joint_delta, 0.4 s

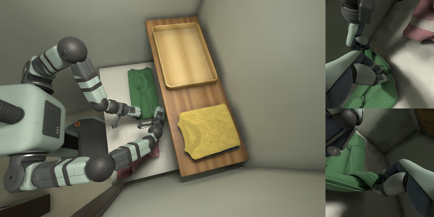R joints 112 4 24 69 -26 -19 -52, 612 37 85, 10 27 -96, 37 88 29, 1, tips 11 29 105, 18 41 105, 4 45 106, -11 38 102. L joints 134 -3 45 117 46 17 21, 486 23 85, 8 0 -100, -100 3 -8, 0, tips 11 -32 105, 14 -44 106, 4 -44 105, -11 -38 103. Torso joints 622. Base. Camera 512 -224 965, 14 30 -94, 98 -14 10

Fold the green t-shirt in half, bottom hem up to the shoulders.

R498475518486507510514499t504523491i498487494m500492496r500500500 L525533487534511491518500t503475489i502514494m500507497r500499500
